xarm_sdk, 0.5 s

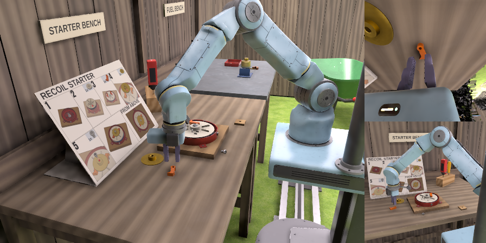R 441 408 899, 0 1 -100, -97 -24 0, 21. Base. Camera 143 1108 1351, 33 -85 -41, -94 -35 -3
arm.set_servo_cartesian([440.7, 408.1, 898.6, -180.0, 0.5, -76.1])
arm.set_gripper_position(243)
base.move(0.0, 0.0, 0.0)

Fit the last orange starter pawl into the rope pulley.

arm.set_servo_cartesian([440.4, 415.6, 896.5, -179.9, 0.4, -72.4])
base.move(0.0, -0.1, 0.0)
